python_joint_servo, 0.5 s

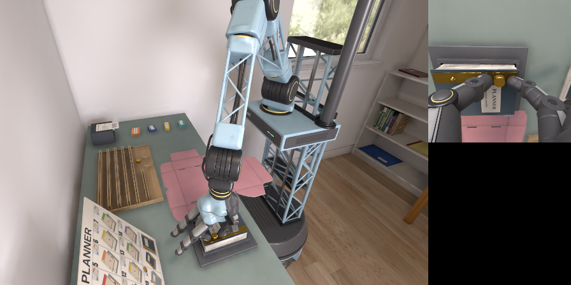R joints -33 40 15 104 -20 36 60, 548 454 83, 5 0 -100, 100 -1 5, 23, tips 0 -24 175, 30 119 162, 0 22 178, -30 119 162. Torso joints 507. Base. Camera 728 865 717, -31 -78 -55, -94 35 3
arm.servo_j([-0.572, 0.701, 0.254, 1.821, -0.344, 0.630, 1.055])
arm.gripper.move(0.023)
arm.move_thumb(0.000, -0.024, 0.175)
arm.move_index(0.030, 0.119, 0.162)
arm.move_middle(0.000, 0.022, 0.178)
arm.move_ring(-0.030, 0.119, 0.162)
torso.move(0.507)
base.move(0.000, 0.000, 0.000)

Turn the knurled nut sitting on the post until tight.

arm.servo_j([-0.343, 0.751, 0.530, 1.831, -0.559, 0.662, 0.242])
arm.gripper.move(0.024)
arm.move_thumb(0.000, -0.024, 0.176)
arm.move_index(0.030, 0.124, 0.158)
arm.move_middle(0.000, 0.023, 0.178)
arm.move_ring(-0.030, 0.123, 0.159)
torso.move(0.505)
